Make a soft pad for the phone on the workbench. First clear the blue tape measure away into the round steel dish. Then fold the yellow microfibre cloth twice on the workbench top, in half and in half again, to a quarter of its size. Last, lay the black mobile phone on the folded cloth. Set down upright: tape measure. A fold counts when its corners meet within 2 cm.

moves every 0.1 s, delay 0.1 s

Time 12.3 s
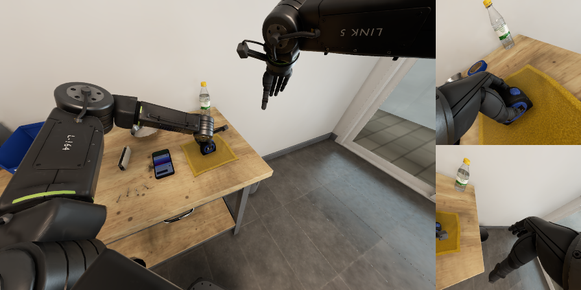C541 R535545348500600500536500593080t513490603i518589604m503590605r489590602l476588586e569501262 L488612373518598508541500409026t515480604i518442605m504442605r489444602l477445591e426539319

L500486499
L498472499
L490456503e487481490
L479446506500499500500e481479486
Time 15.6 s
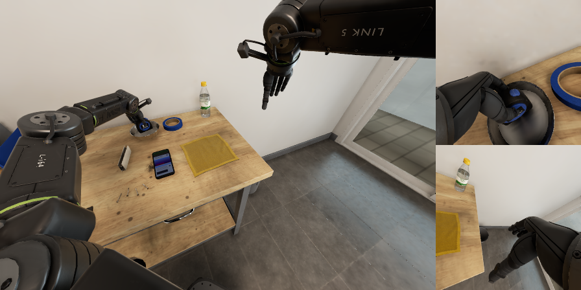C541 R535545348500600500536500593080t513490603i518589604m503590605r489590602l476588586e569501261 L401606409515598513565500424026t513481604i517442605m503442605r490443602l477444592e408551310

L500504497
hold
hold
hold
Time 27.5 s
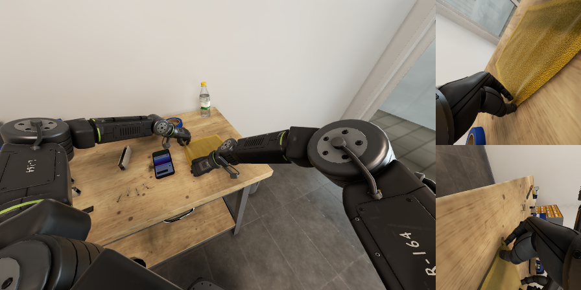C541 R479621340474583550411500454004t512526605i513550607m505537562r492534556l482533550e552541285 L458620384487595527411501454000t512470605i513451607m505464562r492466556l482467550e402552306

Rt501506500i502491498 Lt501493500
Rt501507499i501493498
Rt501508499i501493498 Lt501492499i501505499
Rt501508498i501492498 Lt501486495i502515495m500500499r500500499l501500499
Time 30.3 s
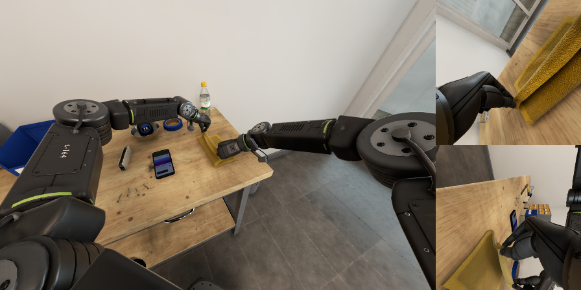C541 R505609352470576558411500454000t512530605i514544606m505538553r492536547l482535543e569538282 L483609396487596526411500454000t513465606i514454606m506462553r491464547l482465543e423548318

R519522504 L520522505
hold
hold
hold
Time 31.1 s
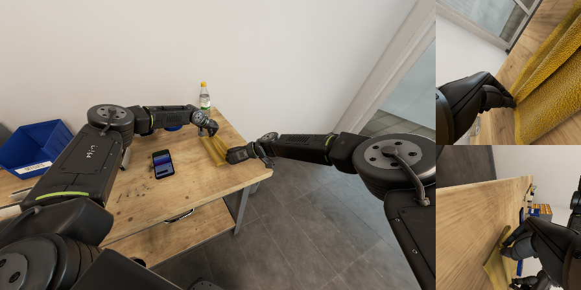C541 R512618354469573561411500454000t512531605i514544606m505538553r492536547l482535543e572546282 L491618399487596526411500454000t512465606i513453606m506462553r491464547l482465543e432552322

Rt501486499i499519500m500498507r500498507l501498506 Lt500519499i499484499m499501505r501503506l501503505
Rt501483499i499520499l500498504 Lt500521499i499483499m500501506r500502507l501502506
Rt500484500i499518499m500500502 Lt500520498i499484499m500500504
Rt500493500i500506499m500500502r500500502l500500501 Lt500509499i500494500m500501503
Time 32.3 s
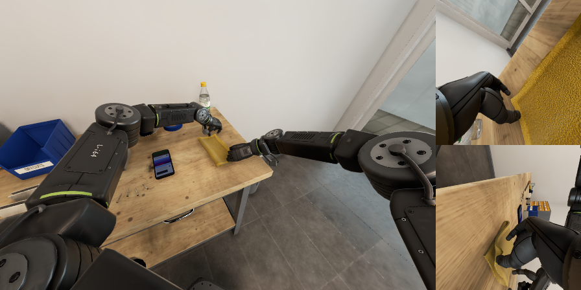C541 R516614356471574561409498459022t513515605i513563606m505536562r492534555l482533550e574545281 L495616401486596525413500450023t513485605i512436605m505464562r491466555l482467550e436552322

R501465497492526507500 L502485499499473495500
R504465495491529508500 L500485499498471494500
R509468492491529509500 L500486499498470494500e508489500
R516471490491530509500 L500486499498470494500e507493500
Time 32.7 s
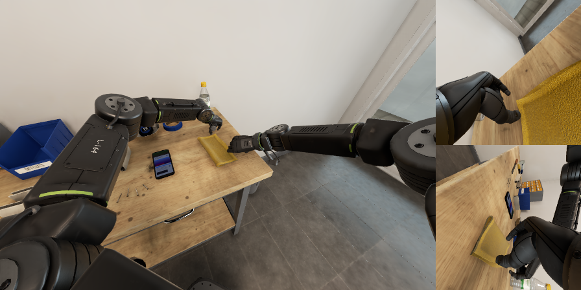C541 R517604356482577561402488486022t513515605i513563606m505536562r492534555l482533550e578536278 L495612401486597519430504428023t513485605i512436605m505464562r491466555l482467550e438547323

R521474489491529509500 L500487499499469494500e507498501
R525476488491529508500 L499487498499469494500
R528478487491529508500 L498489497499469494500
R529479486491529508500 L497490497499469494500
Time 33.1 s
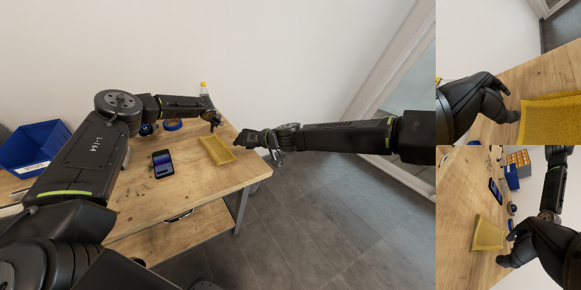C541 R525595353495583556405479523022t513515605i513563606m505536562r492534555l482533550e586526271 L495608401487598512461506408023t513485605i512436605m505464562r491466555l482467550e440544323

R530480486491530508500 L497492496498469494500
R530480487491530508500 L496494495498470494500
R530480487490530508500 L495495494498470494500
R529479487490529509500 L494497494498470494500
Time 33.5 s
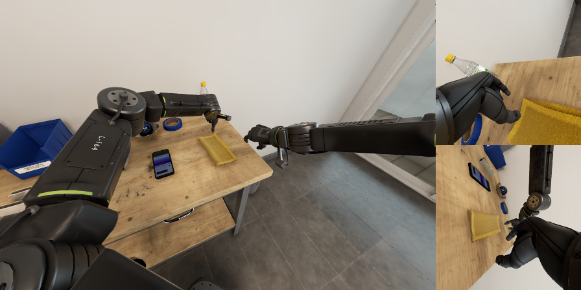C541 R533590349503587549417475550022t513515605i513563606m505536562r492534555l482533550e591522265 L494606400490599506489505401023t513485605i512436605m505464562r491466555l482467550e442543323

R529479487491529508500e507481481 L493499493498470494500e513499501
R530479487491529508500e511487481 L492500492498470494500e513499501
R530480487491530508500e514493482 L492501492499470494500
R530480487490530508500e517499483 L492502492499471495500
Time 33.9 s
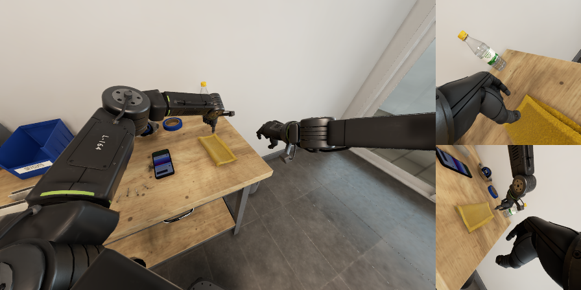C541 R544583345509593537443474578022t513515605i513563606m505536562r492534555l482533550e595515257 L491606398497600501526502403023t513485605i512436605m505464562r491466555l482467550e445542323

R530480487490530508500e516501484 L494502493499479496500
R530480487490529508500
R530480487490529508500
R530480487491529508500 L499500498500498500500
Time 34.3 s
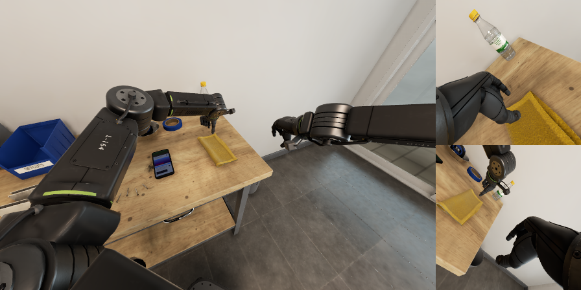C541 R553577341510597523473480594022t513515605i513563606m505536562r492534555l482533550e599514252 L490606396500600500543500410023t513485605i512436605m505464562r491466555l482467550e446542323

R530479487491529508500
R531480487491530508500
R531480488491530508500 L500499499
R531480488491529508500
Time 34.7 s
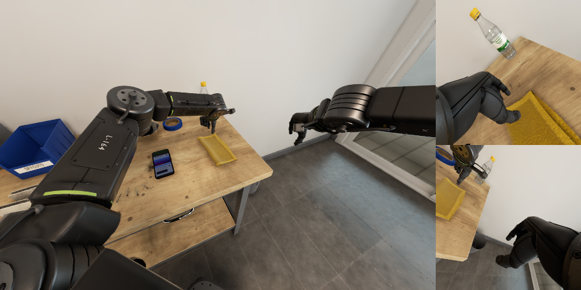C541 R563571337507599511506488599022t513515605i513563606m505536562r492534555l482533550e600511248 L490607396500600500544500410023t513485605i512436605m505464562r491466555l482467550e447542324

R529481488491527507500
R526483489492524506500
R518488492494518505500
R510493495
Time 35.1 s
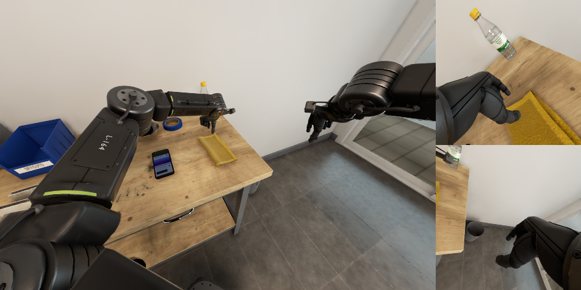C541 R570566334501600502531497595022t513515605i513563606m505536562r492534555l482533550e600509245 L490606397500600500544500410023t513485605i512436605m505464562r491466555l482467550e447542324

hold
hold
hold
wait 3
L499499499
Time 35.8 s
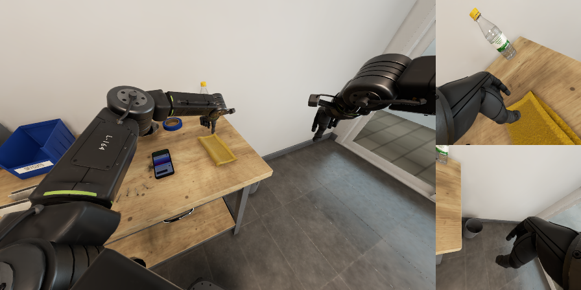C541 R572565333500600500537500593022t513515605i513563606m505536562r492534555l482533550e600509245 L490606397500600500544500410023t513485605i512436605m505464562r491466555l482467550e447542323

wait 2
L498510496500498500500t500498500i500502500
L497521493500497500500t501490499i501509499m500500499r500500499l500500499
L496530491500496500500t500497500i500503500m500499500r500500501l500499500
L495531492500496500500t501489498i501510498m500500499r500500499l500500499
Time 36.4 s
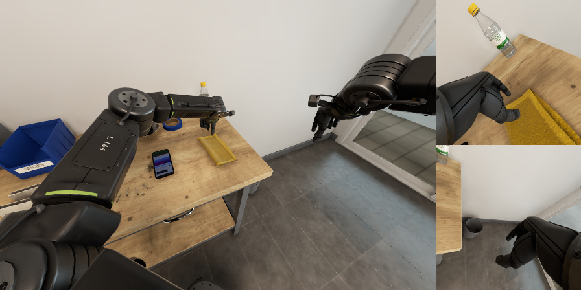C541 R572565333500600500537500593022t513515605i513563606m505536562r492534555l482533550e600509245 L489611395500600500546500411014t513480604i513442605m505464562r491466555l482467549e446545324

L496528493t500503500i500497500m500500501r500500501l500500501
L498523495
L499515497t499506501
hold
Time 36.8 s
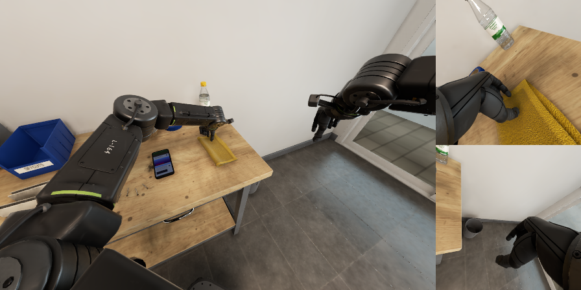C541 R572565333500600500537500593022t513515605i513563606m505536562r492534555l482533550e600509245 L488619394500600500548500412016t513481604i513440605m505464562r491466555l482467550e447548324

Li499499501
hold
Li499498501
Lt499503500
Lt500499500i500503500
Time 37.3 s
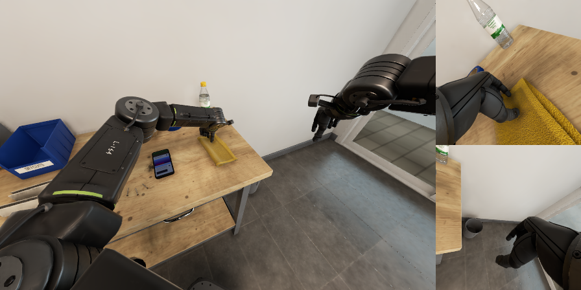C541 R572565333500600500537500593022t513515605i513563606m505536562r492534555l482533550e600509245 L488620394500600500548500412016t513481604i513440605m505464563r491466556l482467550e447549325

Lt500496500i500505500
Li500506500
Lt500496500i500506500
Lt500496500i501507500
Lt500496500i501507500
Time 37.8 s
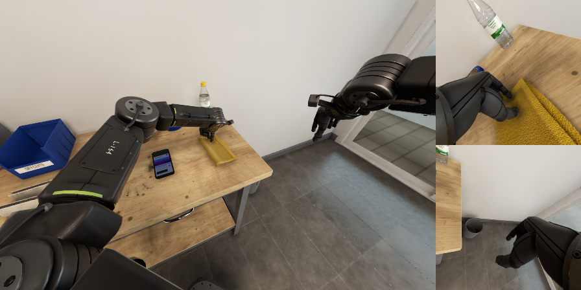C541 R572565333500600500537500593022t513515605i513563606m505536562r492534555l482533550e600509245 L488619394500600500548500412011t513478604i512444606m505464563r491466556l482467550e447549325

Lt500496500i501508499
Lt500496500i501508499
Lt500495500i501507499
Lt500495500i501506500
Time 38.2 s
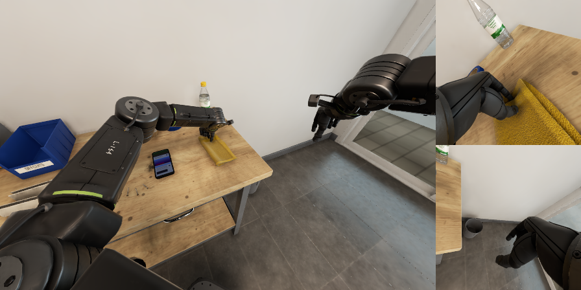C541 R572565333500600500537500593022t513515605i513563606m505536563r492534555l482533550e600509245 L488619394500600500548500412004t513475605i513452606m505464563r491466556l482467550e447549325

Lt500494500i501506500
Lt500493500i501507499
Lt500492499i501508498
Lt501492498
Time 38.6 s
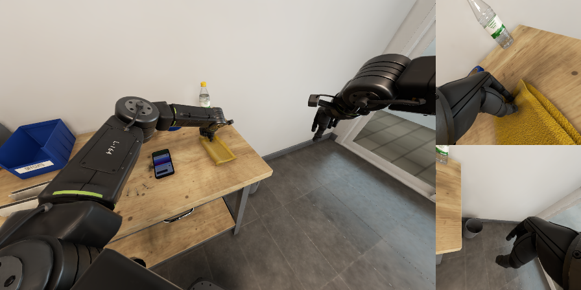C541 R572565333500600500537500593022t513515605i513563606m505536562r492534555l482533550e600509245 L488619394500600500548500412001t512473606i514455606m505464563r491466556l482467550e447549325

Lt502482494i503516494m500500498r500500498l501500498
Lt503475490i505523489m500500497
L500501498t503473488i505525487r500500497
L502491495m500500497l501500498
L504479490m500500497r500500498e498485499
L509468483t503474489r500500498l500500498e496476497
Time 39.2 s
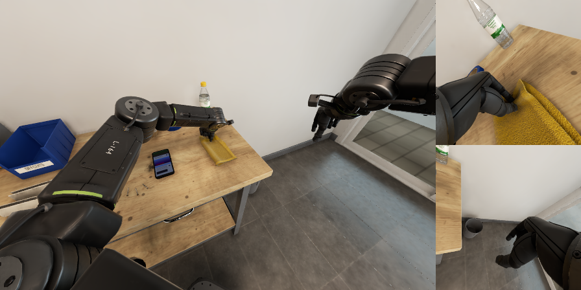C541 R572565333500600500537500593022t513515605i513563606m505536562r492534555l482533550e600509245 L489619394500600500548500412000t512472605i514457606m505463559r492466553l483467548e446548324

L512461476m500500497r500500498l500500498
L517463468r500500498
L520468463m500500497r500500498l500499498e500474495
L521476463r500500498e507474495
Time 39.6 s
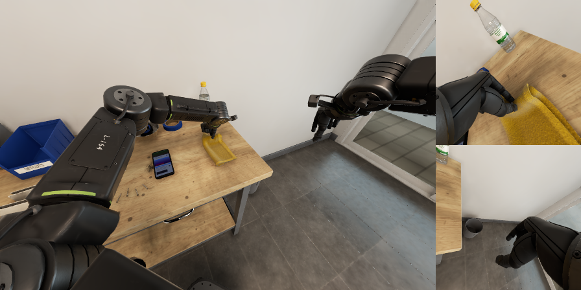C541 R572565333500600500537500593022t513515605i513563606m505536562r492534555l482533550e600509245 L492609388500600500548500412000t513472605i514457606m505463556r492467551l482467546e445541323

L519482467m500499498r500499498l500499498e511474495
L513489476e510481496
Lm500499499r500499499l500499499
Lr500499499
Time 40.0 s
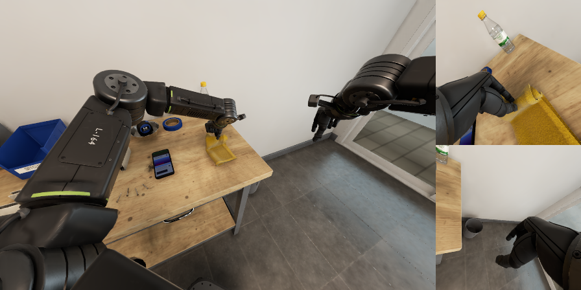C541 R572565333500600500537500593022t513515605i513563606m505536562r492534555l482533550e600509245 L498603377500600500548500412000t513472605i514457606m505463553r492466548l482466543e446532321

hold
Lr500499499
hold
Lr500499499
hold
L504504492
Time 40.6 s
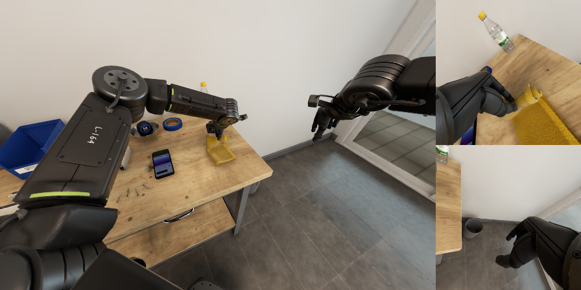C541 R572565333500600500537500593022t513515605i513563606m505536563r492534555l482533550e600509245 L499603376500600500548500412000t513472605i514457606m505462553r492464547l482465543e447532321

L509511484
L514519477
L515526475
L514529477
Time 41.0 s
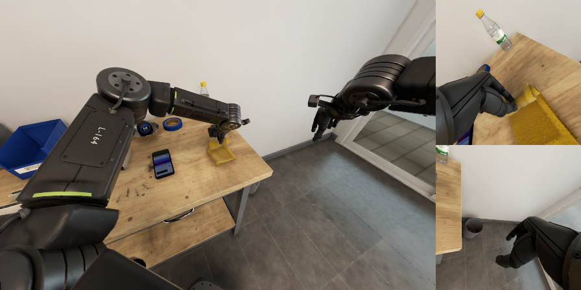C541 R572565333500600500537500593022t513515605i513563606m505536563r492534555l482533550e600509245 L502607371500600500548500412000t513472605i514457606m505462553r492464547l482465543e449533322

L511529481
L507522486
hold
hold
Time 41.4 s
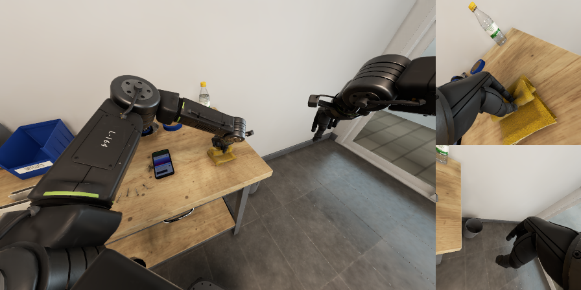C541 R572566333500600500537500593022t513515605i513563606m505536562r492534555l482533550e600509245 L505615366500600500548500412000t513472605i514457606m505462553r492464547l482465543e452537323

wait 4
L500499499
L500498499t502481492i503516492m500500501r500500501l500500501
L500497498t501499498i500496499m500501505r500502503l501502502
L500496498t500515499i499479500m500501509r500502505l500501504
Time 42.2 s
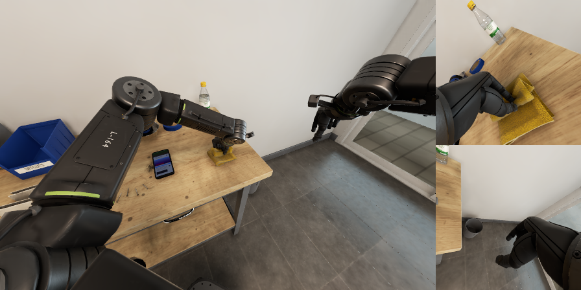C541 R572565333500600500537500593022t513515605i513563606m505536563r492534555l482533550e600509245 L505615366500600500548500412000t513472605i514457606m505462553r492464547l482465543e452537323

L500496497t500519500i499476500r500501507l501501506
L500496498t500519500i499475499e503496499
L500496498t500509500i499483498e504493498
L500496498t500502500i499489498e506492498
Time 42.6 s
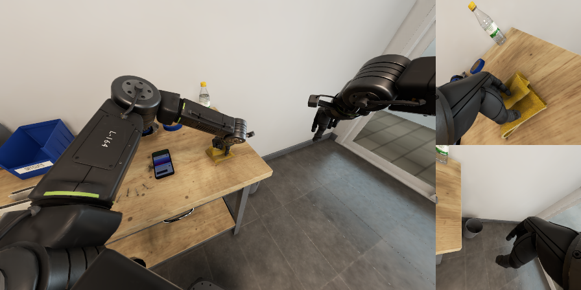C541 R572565333500600500537500593022t513515605i513563606m505536562r492534555l482533550e600509245 L505614366500600500548500412026t513488605i513434605m505463562r492466554l482467549e452537323

L500496498i500501500e507492498
L501497497i500506501e507492498
L501497497
L500496498
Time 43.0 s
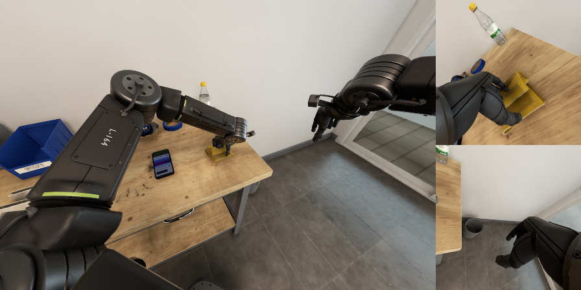C541 R572565333500600500537500593022t513515605i513563606m505536562r492534555l482533550e600509245 L506613365500600500548500412031t513490605i513429605m505463562r492466555l482467550e454533322

L500497498
L500498498
hold
L501499496
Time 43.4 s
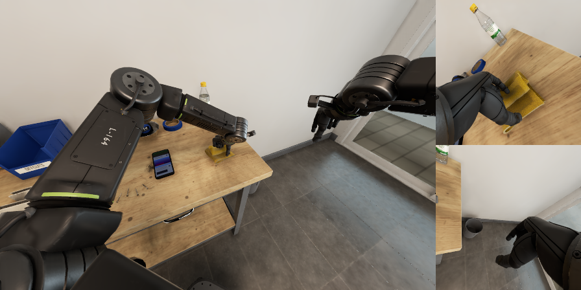C541 R572566333500600500537500593022t513515605i513563606m505536562r492534555l482533550e600509245 L506613365500600500548500412030t513490605i512431605m505463562r492466555l482467550e454533322

L504499488
L509499479
L513498471e514491496
L515494468500501500500e518484493
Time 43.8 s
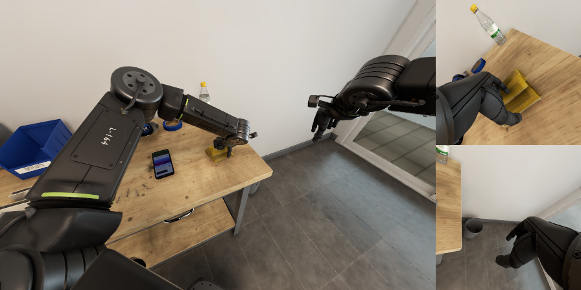C541 R572566333500600500537500593022t513515605i513563606m505536562r492534555l482533550e600509245 L508613360500600500548500412030t513490605i512431605m505463562r492466555l482467550e455532321

L513482471500509500500e509476491
L508470477500517500500e492472490
L496465485500525500500e472473490
L482469491499529500500e453482492
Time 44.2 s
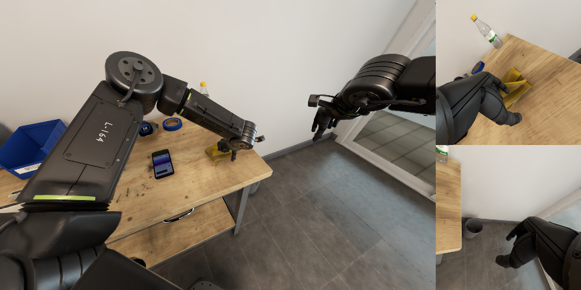C541 R572566333499600500537500593022t513515605i513563606m505536563r492534555l482533550e600509245 L511606353500600500535500406030t513490605i512432605m505463562r492466555l482467550e454523318

L466481496499531500500e434495493
L454492498499532500500e419513493
L446500499500532500500e409530490
L443503499500532500500e405539482
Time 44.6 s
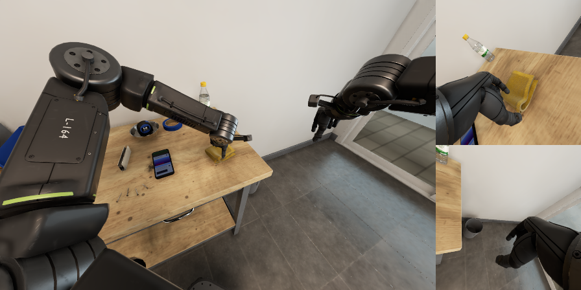C541 R572565333499600500536500593022t513515605i513563606m505536563r492534555l482533550e600509245 L499601352500600500502500400030t513490605i512432605m505463562r492466555l482467550e432524316

L441505499500532500500e408545473
L441506500500532500500e414548464
L441506500500533500500e421548456
L440505500500532500500e433545452
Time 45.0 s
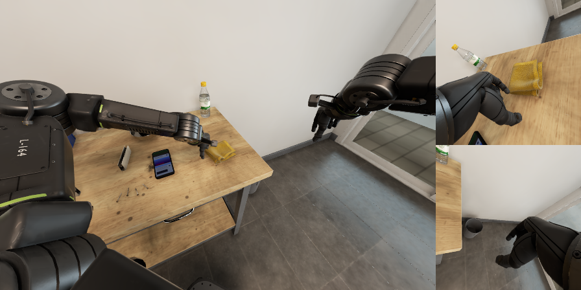C541 R572565333500600500536500593022t513515605i513563606m505536562r492534555l482533550e601509245 L482603352500600499468499405030t513490605i512432605m505463562r492466555l482467550e404538307

L440505500501532500500
L440506500501532500500
L440505501501533500500
L441505501501533500500
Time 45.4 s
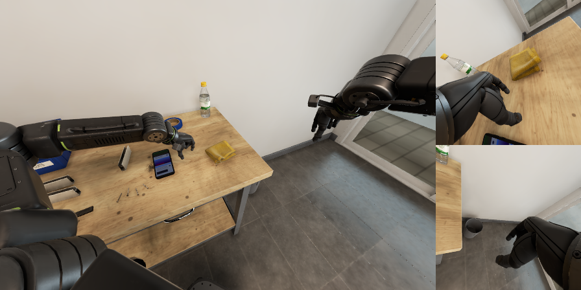C541 R572565333500600500536500593022t513515605i513563606m505536562r492534555l482533550e601509245 L463605353500600499438499422030t513490605i512432605m505463562r492466555l482467550e388550291

L441505501501533500500
L443505501501532500500
L449504500501529500500
L458503499500525500500
